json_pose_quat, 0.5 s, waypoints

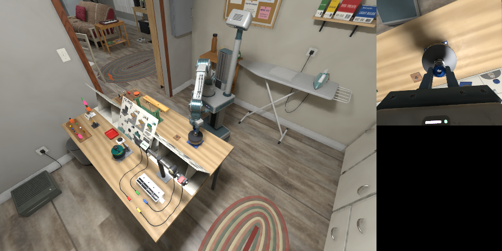R 545 386 964, -1 1 -100, 7 100 1, 29. Base. Camera 1063 966 1811, -42 -55 -72, -79 62 -1
{"arm": {"position": [0.545, 0.386, 0.964], "rotation": [0.004, -0.034, -0.999, -0.003], "gripper": 0.029}, "base": [0.000, 0.000, 0.000]}

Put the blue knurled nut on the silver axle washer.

{"arm": {"position": [0.545, 0.385, 0.963], "rotation": [0.003, -0.014, -1.000, -0.002], "gripper": 0.019}}
